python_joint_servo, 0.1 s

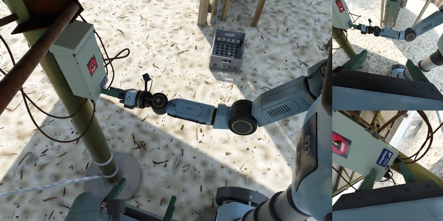R joints 33 -7 3 56 -117 -1 -25, 725 -192 1070, 100 0 -1, -1 -70 -71, 65. L joints 40 45 -16 107 -69 89 -45, 416 184 1264, -1 -86 -50, -100 2 -2, 110. Torso joints 459. Camera 319 339 1840, 18 -54 -82, -95 -31 0
right.servo_j([0.578, -0.120, 0.056, 0.980, -2.043, -0.025, -0.441])
right.gripper.move(0.065)
left.servo_j([0.701, 0.789, -0.275, 1.869, -1.209, 1.546, -0.790])
left.gripper.move(0.110)
torso.move(0.459)

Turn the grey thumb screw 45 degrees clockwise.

right.servo_j([0.491, -0.250, 0.247, 1.151, -2.141, 0.117, -0.543])
right.gripper.move(0.098)
